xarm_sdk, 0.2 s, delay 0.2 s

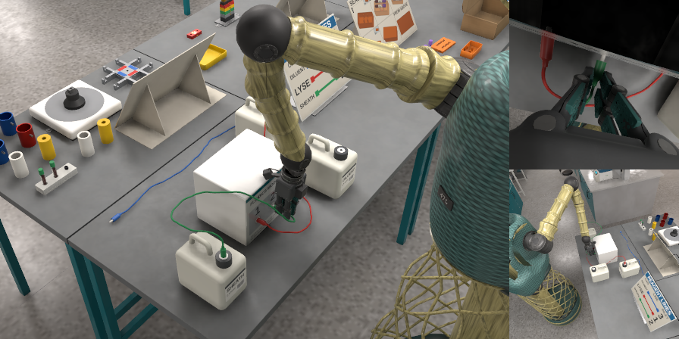R 440 -387 87, 7 -9 -99, -80 -61 0, 14. Base. Camera 849 807 1396, -19 -72 -67, -97 26 0
arm.set_servo_cartesian([439.8, -387.1, 87.0, -179.9, -6.4, -52.7])
arm.set_gripper_position(103)
base.move(0.0, 0.0, 0.0)

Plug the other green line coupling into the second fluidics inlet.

arm.set_servo_cartesian([445.9, -396.3, 86.9, -179.9, -6.7, -52.9])
arm.set_gripper_position(54)
base.move(-0.1, 0.0, 0.0)
